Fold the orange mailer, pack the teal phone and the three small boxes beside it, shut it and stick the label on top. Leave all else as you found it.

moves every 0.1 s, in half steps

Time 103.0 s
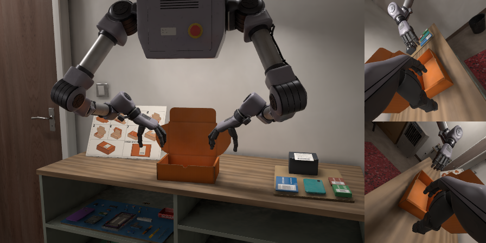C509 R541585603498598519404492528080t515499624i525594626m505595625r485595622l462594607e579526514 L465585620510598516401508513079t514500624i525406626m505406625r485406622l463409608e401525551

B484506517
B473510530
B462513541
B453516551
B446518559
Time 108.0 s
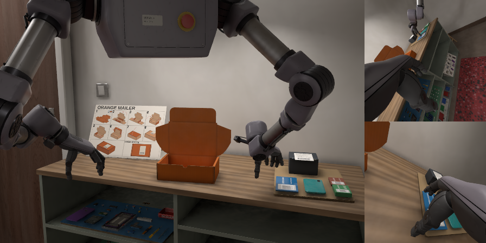C509 R579601579503597522565481574094t515492624i526602626m505601626r484602622l461597606e586515485 L422585519500598519409508459079t514500624i525406626m505406625r485406622l463409608e404526426

R561508522498556508500
R555508521498556508500
R552508518499556506500
R546508517497556507500
R538506515495554507500
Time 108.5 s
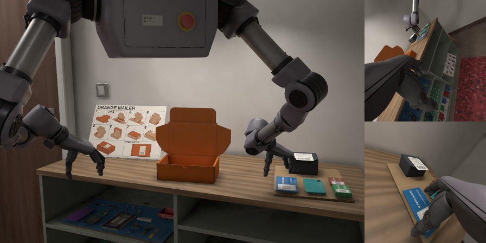C509 R593604583505598518594489532094t515492624i526602626m505601626r484602622l461597606e586519495 L422585519500598519409508459079t514500624i525406626m505406625r485406622l463409608e404526426

R530504516492554509500
R522502514492556509500
R511500514490554510500
R504496513488552510500
R498494512488542508500
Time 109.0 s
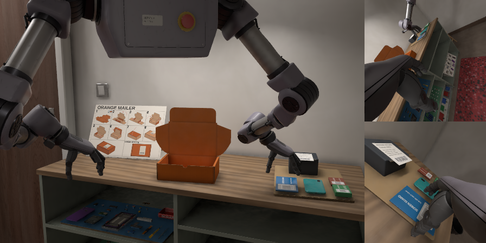C509 R597604585502600507599499484094t515492624i526602626m505601626r484602622l461597606e586524510 L422585519500598519409508459079t514500624i525406626m505406625r485406622l463409608e404526426

R496494509491530506500
R497496506495516503500
hold
hold
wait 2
R500500500
